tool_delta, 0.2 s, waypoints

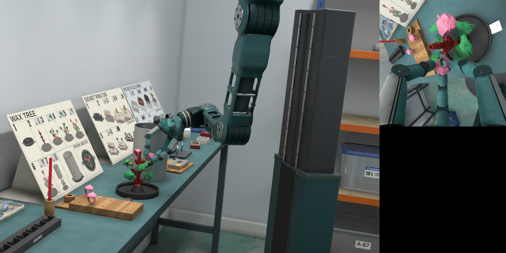R -90 434 1709, -51 80 -34, 80 58 17, 23, tips 0 -23 152, 19 11 152, -12 7 153. Base. Camera 570, 2 19 98, 100 -8 0

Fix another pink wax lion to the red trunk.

R500500500500500500501t500500500i500501500m500501500 B500500500
